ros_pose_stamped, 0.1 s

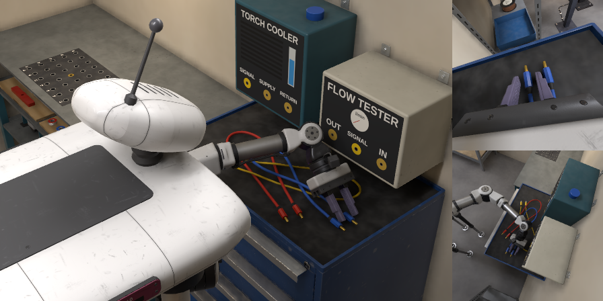R 750 37 975, -6 -75 -66, -100 9 0, 32. Base. Camera -299 -837 2143, 49 65 -58, 79 -62 -2
pose: {position: {x: 0.7503, y: 0.0365, z: 0.9755}, orientation: {x: 0.616, y: -0.671, z: 0.279, w: 0.303}}
gripper: {position: 0.0324}
base: {forward: 0.0000, left: 0.0000, turn_left: 0.000}

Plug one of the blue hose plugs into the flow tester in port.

pose: {position: {x: 0.7502, y: 0.0359, z: 0.9755}, orientation: {x: 0.616, y: -0.671, z: 0.279, w: 0.303}}
gripper: {position: 0.0002}
base: {forward: 0.0000, left: 0.0002, turn_left: 0.000}
